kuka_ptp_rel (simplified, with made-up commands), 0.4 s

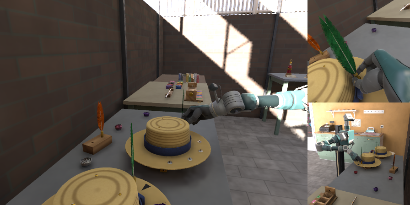R joints 120 114 -130 131 -148 39 -65, 458 -373 115, 63 48 -61, 59 -81 -1, 1, tips 16 36 124, 16 57 125, 6 45 63, -10 43 56, -22 42 51. Torso joints 610. Base. Camera 332 388 433, 30 -91 -28, -95 -32 0

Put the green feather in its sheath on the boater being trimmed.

PTP_REL {A1 -0.62, A2 0.39, A3 1.20, A4 0.25, A5 1.03, A6 0.11, A7 -0.86}
GRIP(7.1)
SET_thumb({thumb_x -0.2, thumb_y -4.8, thumb_z 0.0})
SET_index({index_x -1.0, index_y 4.5, index_z -0.2})
